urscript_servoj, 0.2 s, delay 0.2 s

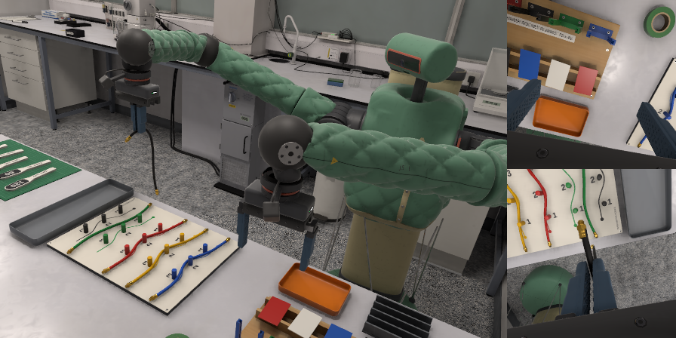R joints -17 112 29 96 112 -97 21, 659 -636 264, 0 0 -100, -7 -100 0, 6. L joints 106 7 -90 64 103 -98 59, 889 -138 215, 0 0 -100, 0 -100 0, 110. Torso joints 462. Camera 1435 53 653, -82 -37 -44, -44 89 8
servoj([-0.2967, 1.9533, 0.5058, 1.6814, 1.9511, -1.6986, 0.3588]) # right
rq_move(242) # right
servoj([1.8507, 0.1172, -1.5729, 1.1229, 1.8047, -1.7112, 1.0239]) # left
rq_move(0) # left
set_torso([0.462])

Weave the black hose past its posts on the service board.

servoj([-0.2986, 1.9125, 0.5089, 1.6506, 1.9053, -1.7217, 0.3134]) # right
rq_move(255) # right
servoj([1.8492, 0.1188, -1.5733, 1.1247, 1.8041, -1.7097, 1.0239]) # left
set_torso([0.463])
